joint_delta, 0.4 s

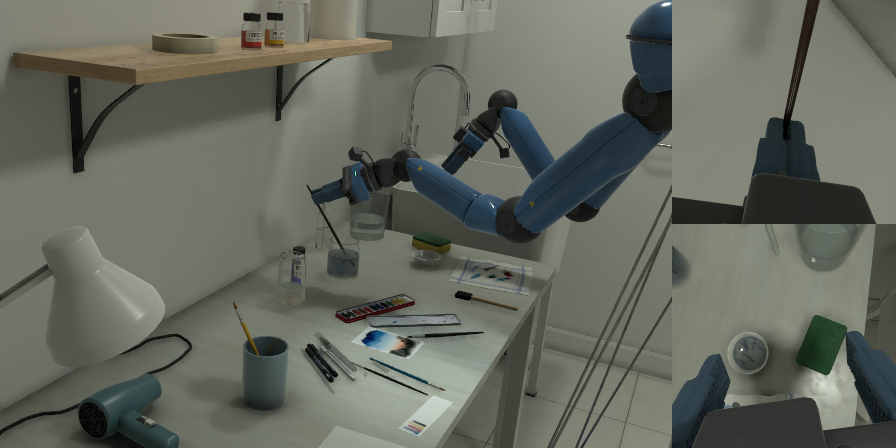R joints 14 21 116 17 -106 -22, 594 -279 245, 52 16 -84, 30 -96 0, 94. L joints -20 34 71 -44 -55 -110, 787 91 220, 86 29 -43, -45 83 -33, 4. Torso joints 639. Camera -4 1603 716, 42 -85 -31, -89 -46 6

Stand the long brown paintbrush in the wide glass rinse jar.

L496494479487515527498
